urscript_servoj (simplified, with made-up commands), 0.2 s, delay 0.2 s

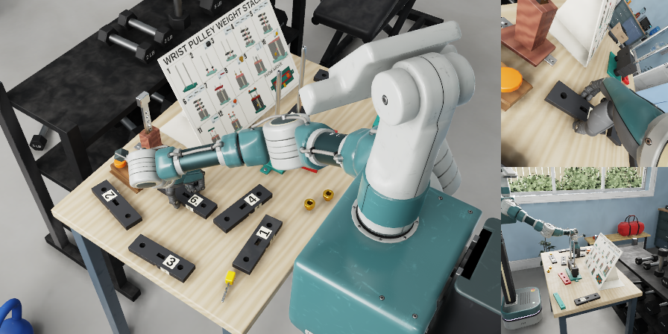R joints 55 20 -74 56 33 -102 127, 587 -208 15, -9 -2 -100, -3 -100 2, 56, tips 15 12 125, 24 82 126, 6 82 126, -10 40 66, -21 39 59. Torso joints 728. Base. Camera -44 430 1108, 38 -55 -75, -83 -56 0
servoj([0.9620, 0.3443, -1.2927, 0.9753, 0.5846, -1.7718, 2.2103])
rq_move(107)
set_thumb([0.015, 0.012, 0.125])
set_index([0.024, 0.082, 0.126])
set_middle([0.006, 0.082, 0.126])
set_ring([-0.010, 0.040, 0.066])
set_little([-0.021, 0.039, 0.059])
set_torso([0.728])
set_base([0.000, 0.000, 0.0000])

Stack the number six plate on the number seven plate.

servoj([0.9611, 0.3422, -1.2949, 0.9725, 0.5833, -1.7714, 2.2106])
rq_move(164)
set_thumb([0.015, 0.017, 0.125])
set_index([0.024, 0.075, 0.126])
set_middle([0.006, 0.073, 0.126])
set_little([-0.022, 0.039, 0.058])
set_base([0.000, 0.000, -0.0003])
